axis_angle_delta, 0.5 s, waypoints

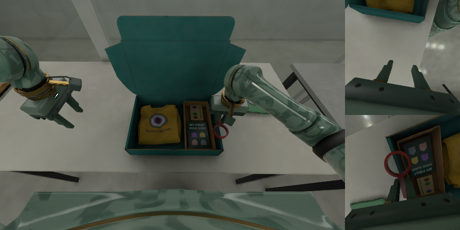R 401 -189 111, 0 -1 -100, 10 99 -1, 15. L 359 319 203, 0 0 -100, -100 10 0, 50. Base. Head 0 57. Camera 134 0 565, 54 0 -84, 0 -100 0

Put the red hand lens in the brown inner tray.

right position: -0.6 6.2 -1.2; rotation: 0.07 0.01 1.00 4.7; gripper: 1.1
left position: 0.0 0.0 0.0
base: 0.0 0.0 0.0
head: 0.0 -0.1
